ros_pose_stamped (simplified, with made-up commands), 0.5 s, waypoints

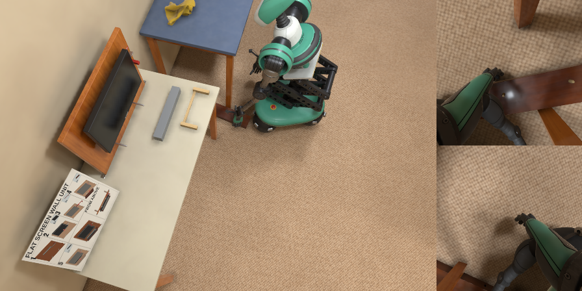R 341 -149 171, 20 71 -67, -3 -68 -73, 96, tips 15 -36 107, 21 130 107, 4 130 108, -12 131 104, -31 125 83. L 359 218 80, 33 -65 -69, 16 -68 71, 96, tips 15 36 106, 22 -129 107, 4 -130 108, -12 -131 104, -31 -125 83. Base. Camera 51 1302 2302, 14 -33 -93, -93 -35 -2
right_pose: {position: {x: 0.3405, y: -0.1489, z: 0.1711}, orientation: {x: -0.913, y: 0.055, z: -0.086, w: 0.396}}
right_gripper: {position: 0.0960}
right_thumb: {thumb_x: 0.0153, thumb_y: -0.0364, thumb_z: 0.1067}
right_index: {index_x: 0.0211, index_y: 0.1296, index_z: 0.1072}
right_middle: {middle_x: 0.0041, middle_y: 0.1303, middle_z: 0.1084}
right_ring: {ring_x: -0.0123, ring_y: 0.1310, ring_z: 0.1043}
right_little: {little_x: -0.0309, little_y: 0.1251, little_z: 0.0831}
left_pose: {position: {x: 0.3586, y: 0.2182, z: 0.0799}, orientation: {x: 0.908, y: 0.140, z: 0.124, w: 0.374}}
left_gripper: {position: 0.0960}
left_thumb: {thumb_x: 0.0153, thumb_y: 0.0361, thumb_z: 0.1058}
left_index: {index_x: 0.0215, index_y: -0.1292, index_z: 0.1073}
left_middle: {middle_x: 0.0036, middle_y: -0.1305, middle_z: 0.1078}
left_ring: {ring_x: -0.0122, ring_y: -0.1306, ring_z: 0.1042}
left_little: {little_x: -0.0309, little_y: -0.1249, little_z: 0.0833}
base: {forward: 0.0000, left: 0.0000, turn_left: 0.000}

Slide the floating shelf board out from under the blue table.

right_thumb: {thumb_x: 0.0157, thumb_y: -0.0366, thumb_z: 0.1068}
right_index: {index_x: 0.0213, index_y: 0.1298, index_z: 0.1064}
right_middle: {middle_x: 0.0040, middle_y: 0.1302, middle_z: 0.1084}
right_ring: {ring_x: -0.0123, ring_y: 0.1306, ring_z: 0.1050}
right_little: {little_x: -0.0310, little_y: 0.1253, little_z: 0.0832}
left_pose: {position: {x: 0.3731, y: 0.2312, z: 0.0841}, orientation: {x: 0.867, y: 0.268, z: 0.181, w: 0.379}}
left_thumb: {thumb_x: 0.0145, thumb_y: 0.0364, thumb_z: 0.1061}
left_index: {index_x: 0.0215, index_y: -0.1286, index_z: 0.1080}
left_ring: {ring_x: -0.0123, ring_y: -0.1302, ring_z: 0.1047}
left_little: {little_x: -0.0310, little_y: -0.1255, little_z: 0.0837}
